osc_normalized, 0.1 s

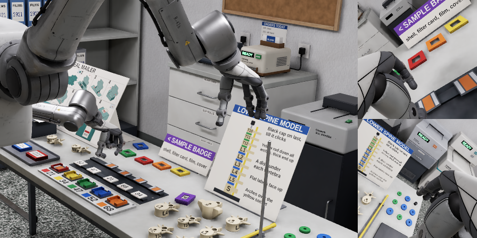R 487 -427 400, 0 0 -100, 100 0 0, 104, tips 9 -10 133, 25 112 135, 7 113 135, -11 113 131. L 609 280 52, 0 0 -100, -100 -8 0, 22, tips 15 -24 123, 17 -78 124, 7 -47 80, -11 -44 71. Base. Camera -470 -1332 782, 62 73 -29, 77 -64 5

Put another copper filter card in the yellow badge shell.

[0.000, 0.000, 0.000, 0.000, 0.000, 0.000, -1.00, 0.000, 0.000, 0.000, 0.000, 0.000, 0.000, 0.000, 0.000, 0.000, 0.000, 0.000, 0.000, 0.001, 0.000, -0.002, 0.000, 0.000, 0.000, 0.56, 0.000, 0.000, 0.000, 0.000, 0.000, 0.000, 0.000, 0.000, 0.000, 0.000, 0.000, 0.000, 0.000, 0.000, 0.000]
